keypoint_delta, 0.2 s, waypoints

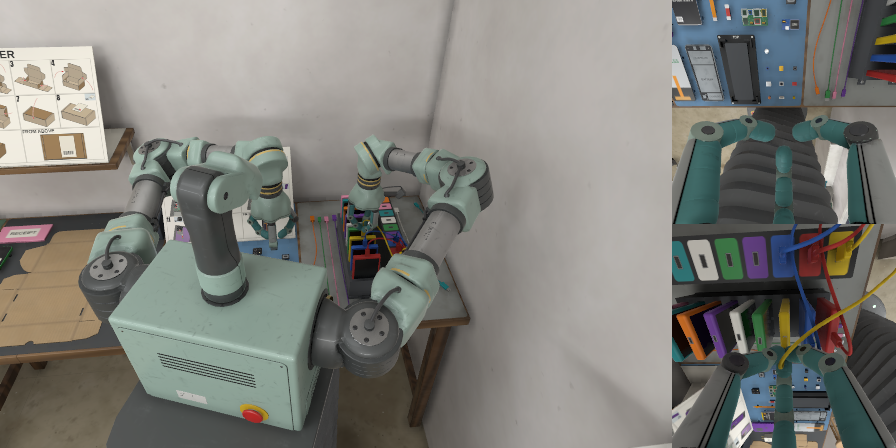R 88 799 913, -4 100 3, -43 1 -90, 0, tips 0 -7 146, 7 5 146, -5 3 146. L -139 732 780, 0 100 0, 81 0 59, 21, tips 0 19 132, 16 -9 133, -16 -9 132. Base. Camera 1002, 1 66 75, 100 -2 0

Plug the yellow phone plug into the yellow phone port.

R506498499492499501492499501t500504498i493495496m506496496 L501500500495500497503500503t500500500i500500500m500500500 B500500500
